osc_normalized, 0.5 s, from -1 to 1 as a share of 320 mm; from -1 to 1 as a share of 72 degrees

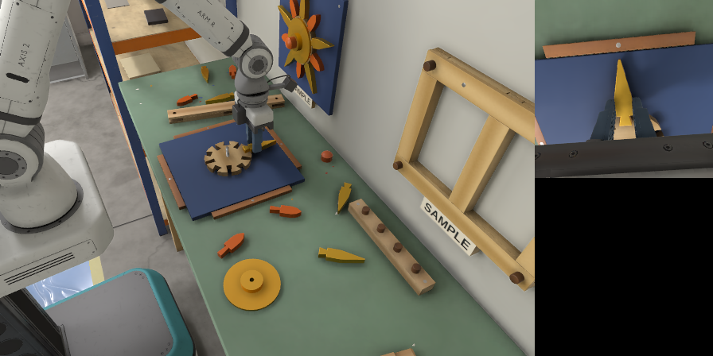R 535 -88 38, -1 -1 -100, -8 -100 1, 21. Camera 192 -730 639, 36 61 -70, 86 -51 0

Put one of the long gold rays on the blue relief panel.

[0.000, 0.001, -0.021, 0.000, 0.000, 0.000, 1.00]
